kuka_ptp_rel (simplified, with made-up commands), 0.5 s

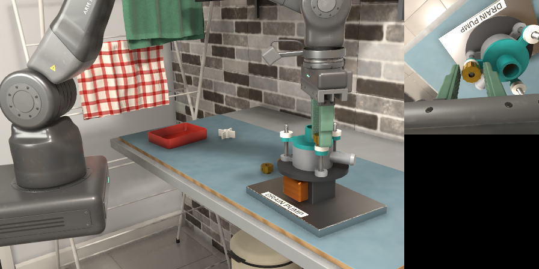R joints 19 42 73 0 65 168, 566 -242 164, 0 0 -100, 12 99 0, 33. Torso joints 433. Camera 257 -953 408, 13 95 -29, 99 -16 -6

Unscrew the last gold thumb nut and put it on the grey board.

PTP_REL {A1 0.01, A2 0.10, A3 -0.15, A4 0.06, A5 0.12, A6 0.18}
GRIP(0.3)
